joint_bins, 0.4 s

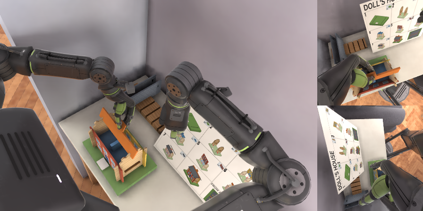R joints 105 43 -77 112 104 -103 -123, 437 -161 1123, 66 18 -73, -70 -19 -69, 96, tips 15 -12 123, 24 106 124, 7 106 125, -10 40 66, -21 39 59. L joints 97 30 -96 103 102 -70 57, 397 16 994, -59 -11 -80, -77 37 52, 2, tips 15 -37 124, 24 -53 125, 6 -54 125, -10 -43 56, -22 -42 51. Torso joints 424. Base. Camera 7 -214 1744, 56 16 -81, 36 -93 7

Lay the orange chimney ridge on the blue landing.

128 128 128 128 128 128 128 255 128 128 128 128 128 128 128 128 128 128 128 128 128 128 128 129 154 128 171 88 161 148 0 128 128 128 128 128 128 128 128 128 128 128 128 128 128 128 128 128 128 128
